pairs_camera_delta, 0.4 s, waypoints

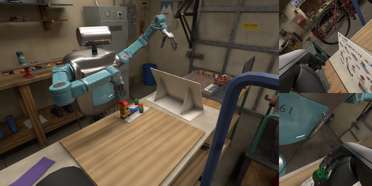R -135 18 1081, -1 89 45, 28 -43 86, 24, tips 15 27 124, 24 66 125, 6 65 125. L 220 -350 1253, 0 89 45, -73 -31 61, 96, tips 15 12 123, 21 -106 124, 4 -106 125. Base. Camera 657, 1 -89 -45

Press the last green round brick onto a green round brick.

R: position x=+93 y=-17 z=+100 rotation rx=+0.2 ry=+16.5 rz=+7.7 grip=-15 thumb thumb_x=+2 thumb_y=+24 thumb_z=-8 index index_x=-2 index_y=-12 index_z=-3 middle middle_x=+0 middle_y=-12 middle_z=-5 | L: position x=+0 y=+0 z=+0 rotation rx=-0.1 ry=+0.0 rz=+0.0 | base forward=+0 left=+0 turn_left=+0.0
